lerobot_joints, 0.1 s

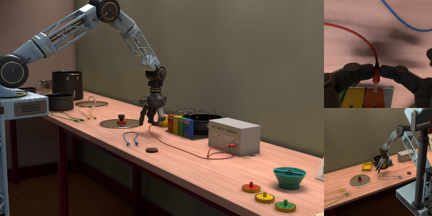R joints 13 53 15 88 -16 41 -76, 813 -27 55, 1 3 -100, 10 99 3, 6, tips 0 -17 157, 30 96 176, 0 12 160, -30 106 172. Torso joints 540. Camera -658 -1929 559, 61 77 -17, 78 -62 0
{"j1.pos": 13.0, "j2.pos": 52.9, "j3.pos": 15.4, "j4.pos": 87.8, "j5.pos": -15.9, "j6.pos": 41.0, "j7.pos": -75.7, "grip.pos": 4, "thumb_x.pos": 0.0, "thumb_y.pos": -17.3, "thumb_z.pos": 157.0, "index_x.pos": 30.3, "index_y.pos": 95.8, "index_z.pos": 175.6, "middle_x.pos": 0.0, "middle_y.pos": 11.8, "middle_z.pos": 160.2, "ring_x.pos": -30.3, "ring_y.pos": 105.6, "ring_z.pos": 171.9, "t1.pos": 539.5}

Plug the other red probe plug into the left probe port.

{"j1.pos": 13.0, "j2.pos": 53.4, "j3.pos": 15.5, "j4.pos": 86.6, "j5.pos": -15.9, "j6.pos": 41.8, "j7.pos": -76.0, "grip.pos": 0, "thumb_x.pos": 0.0, "thumb_y.pos": -9.3, "thumb_z.pos": 153.4, "index_x.pos": 30.3, "index_y.pos": 95.4, "index_z.pos": 175.8, "middle_x.pos": 0.0, "middle_y.pos": -3.2, "middle_z.pos": 151.2, "ring_x.pos": -30.3, "ring_y.pos": 107.1, "ring_z.pos": 171.2, "t1.pos": 539.5}
